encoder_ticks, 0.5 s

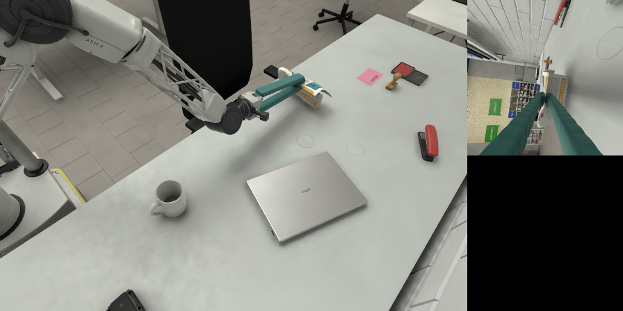R joints -59 41 102 138 49 -65, 505 1129 860, 0 98 -17, -1 -17 -98, 1. Torso joints 185. Camera 943 306 1535, -41 45 -79, 70 71 4
1382,2513,3203,3614,2609,1308,1,185

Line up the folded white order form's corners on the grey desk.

1407,2496,3267,3597,2642,1287,0,185
